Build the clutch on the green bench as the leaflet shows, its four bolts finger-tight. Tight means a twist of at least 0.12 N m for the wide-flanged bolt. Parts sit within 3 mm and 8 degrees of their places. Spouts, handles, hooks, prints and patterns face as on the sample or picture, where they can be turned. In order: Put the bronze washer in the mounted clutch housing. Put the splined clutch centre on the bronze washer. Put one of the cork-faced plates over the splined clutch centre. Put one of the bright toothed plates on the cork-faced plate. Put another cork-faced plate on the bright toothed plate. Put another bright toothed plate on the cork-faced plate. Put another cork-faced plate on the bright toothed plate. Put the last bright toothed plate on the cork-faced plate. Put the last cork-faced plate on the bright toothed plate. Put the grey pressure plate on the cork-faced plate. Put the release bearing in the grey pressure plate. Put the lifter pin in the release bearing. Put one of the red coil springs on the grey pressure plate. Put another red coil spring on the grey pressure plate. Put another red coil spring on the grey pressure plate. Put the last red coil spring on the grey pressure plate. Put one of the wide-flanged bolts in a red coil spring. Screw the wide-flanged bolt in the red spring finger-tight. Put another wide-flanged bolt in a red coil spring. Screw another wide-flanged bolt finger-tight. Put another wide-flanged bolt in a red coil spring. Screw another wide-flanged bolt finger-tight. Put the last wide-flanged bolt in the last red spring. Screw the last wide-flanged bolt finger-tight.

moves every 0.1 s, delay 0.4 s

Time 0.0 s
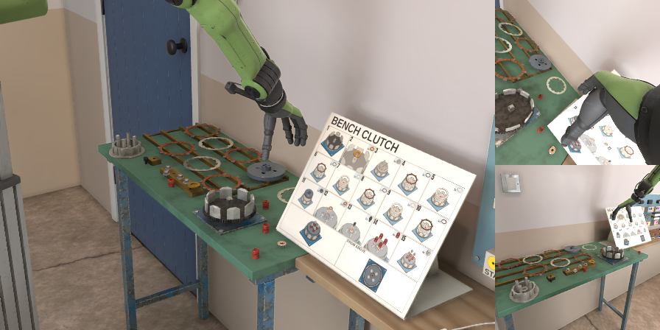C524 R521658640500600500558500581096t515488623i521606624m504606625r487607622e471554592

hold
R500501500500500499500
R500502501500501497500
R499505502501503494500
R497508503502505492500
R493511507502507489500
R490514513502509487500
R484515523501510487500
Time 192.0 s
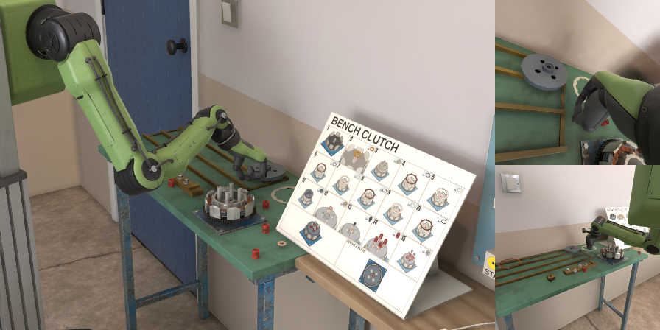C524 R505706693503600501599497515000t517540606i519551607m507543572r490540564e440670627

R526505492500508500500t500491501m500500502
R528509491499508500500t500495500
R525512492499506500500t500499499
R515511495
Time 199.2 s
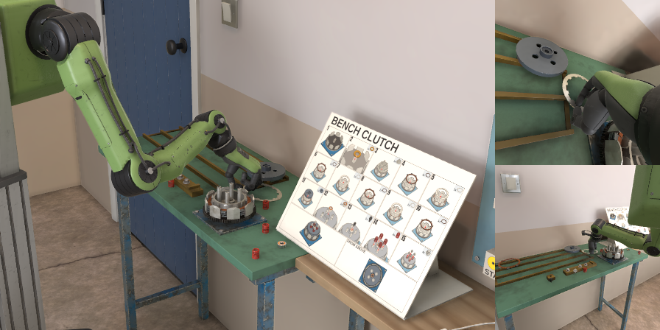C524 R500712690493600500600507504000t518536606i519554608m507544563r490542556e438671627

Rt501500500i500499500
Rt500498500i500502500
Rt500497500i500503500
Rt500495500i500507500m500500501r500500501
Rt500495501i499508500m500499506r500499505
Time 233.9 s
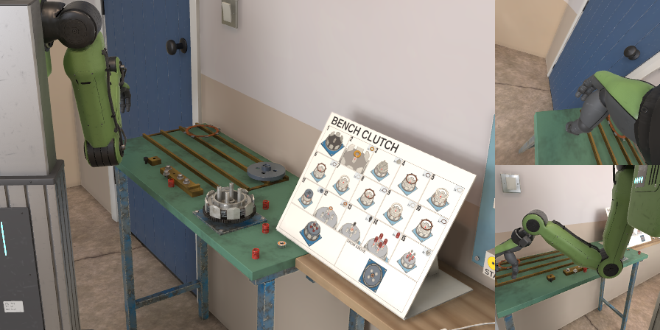C524 R399687780500599512504488599060t515510624i521584625m504584625r488585622e407679688

hold
hold
R504500502500502500500
R510500504500504500500
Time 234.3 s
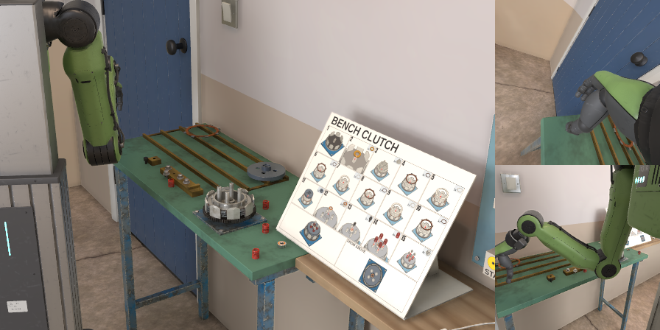C524 R394687781500599512501488599060t515510624i521584625m504584625r488585622e406679690

R520500508500507500500
R529500511500511500500
R538499514500514500500
R544500516500516500500
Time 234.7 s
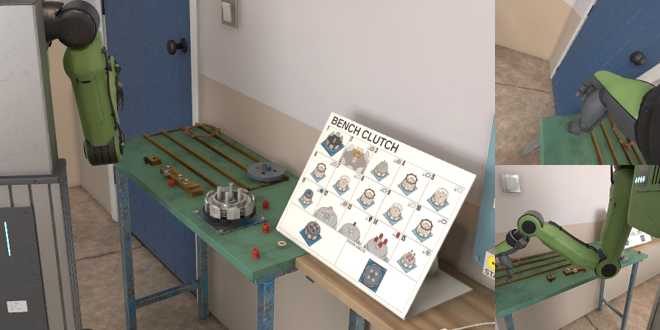C524 R395687782500599512502488599060t515510624i521584625m504584625r488585622e407679690

R548500518500517500500
R549499518500518500500
R549499518500517499500
R548499518500517499500
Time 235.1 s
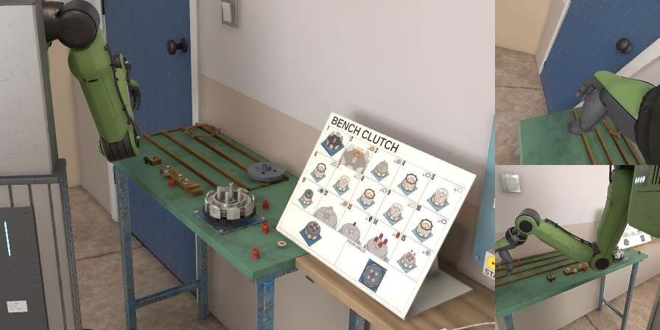C524 R409687787502599511519488597060t515510624i521584625m504584625r488585622e417677693

R548499518501517500500
R549499518501516500500
R550499517500515499500
R549501517500514499500
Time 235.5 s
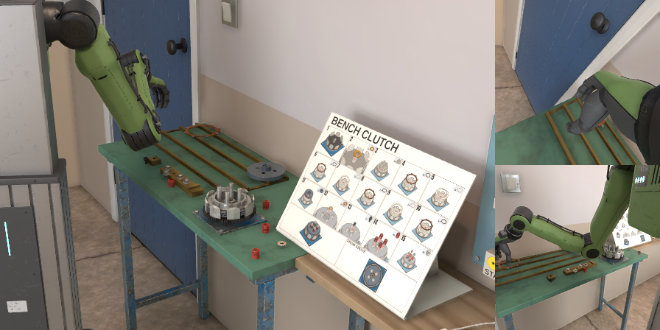C524 R429687794505599510543489590060t515510624i521584625m504584625r488585622e431671700

R547508517500512499500
R542516515500508500500
R530524509
R516528504500499500500
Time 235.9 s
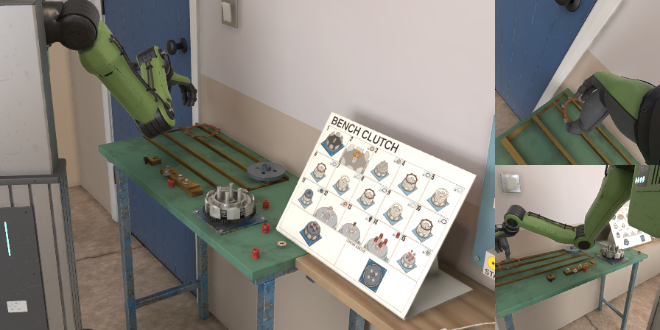C524 R449687802507599509563488577060t515510624i521584625m504584625r488585622e439665707

R506524501501497500500
R502515499
R500507499
R500502499500499500500
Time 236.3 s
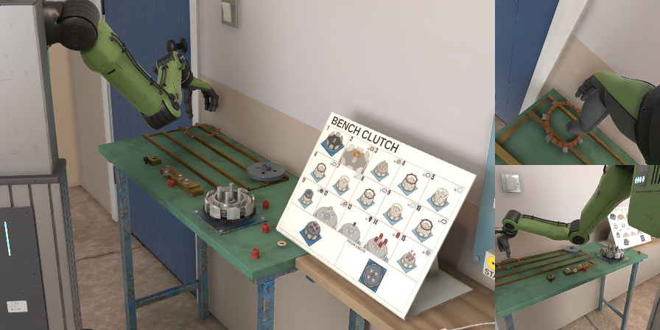C524 R464695808508599508570489570060t515510624i521584625m504584625r488585622e443660713

hold
R500500500
hold
R499504500500499500500
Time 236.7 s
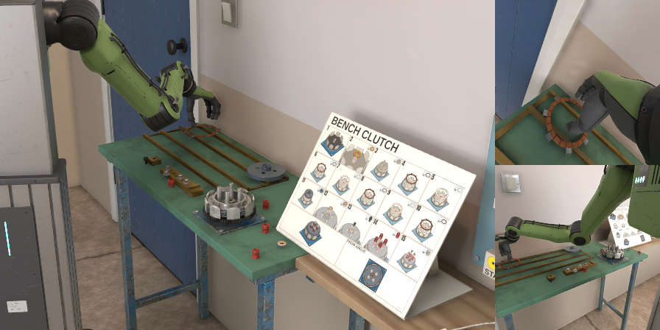C524 R465701808508599509568488572060t515510624i521584625m504584625r488585622e442661711

R499508500500498500500
R498512500500497500500
R497512499500497500500
R495509497500498500500
R493505496500498500500
